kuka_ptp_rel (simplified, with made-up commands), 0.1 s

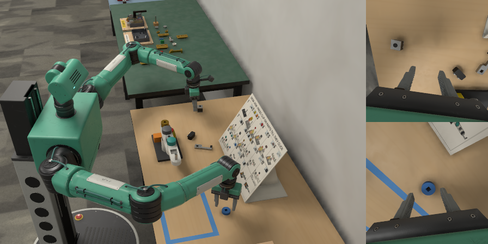R joints 99 29 -105 75 -80 81 -30, 705 -179 43, 0 1 -100, 96 -27 0, 60. L joints 112 68 -107 103 96 -89 40, 561 431 109, 5 1 -100, 11 -99 0, 52. Torso joints 493. Base. Camera 607 -1343 1325, -5 80 -60, 100 5 -1

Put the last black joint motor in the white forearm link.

L: PTP_REL {A1 -1.34, A2 0.53, A3 0.07, A4 -3.12, A5 -0.06, A6 0.34, A7 -4.08}
